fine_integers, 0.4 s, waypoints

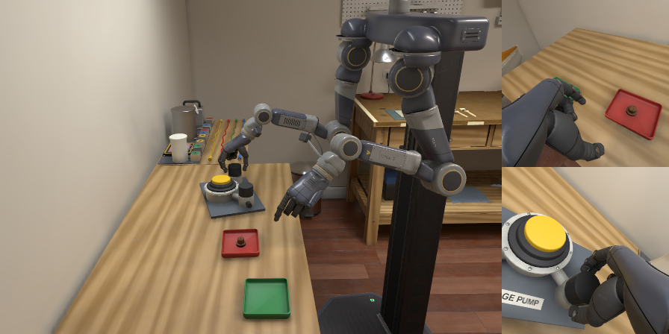R 520 -225 80, 0 0 -100, 99 -10 0, 57, tips 15 11 124, 24 82 125, 7 83 125, -10 41 64, -22 39 58. L 420 252 143, 33 -33 -88, -70 -71 0, 47, tips 16 -4 124, 16 -89 126, 6 -43 74, -10 -40 65, -21 -39 59. Base. Camera 630 1219 692, -11 -92 -39, -99 13 -3
51989,-22493,7976,-23309,-21026,70,5676,1513,1092,12417,2370,8239,12531,656,8296,12504,-969,4103,6369,-2185,3936,5813,42040,25194,14296,26627,-10963,6674,4727,1551,-403,12449,1552,-8923,12568,641,-4337,7429,-995,-4009,6549,-2121,-3865,5911,0,0,0

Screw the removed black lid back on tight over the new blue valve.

52038,-22637,7978,-12023,-28993,49,5652,1509,1131,12416,2364,8220,12530,652,8360,12501,-969,4007,6532,-2085,3936,5913,42040,25147,14309,26630,-10962,6678,4727,1546,-414,12451,1576,-8862,12555,569,-4370,7394,-1000,-4019,6565,-2078,-3897,5840,-5,4,-3
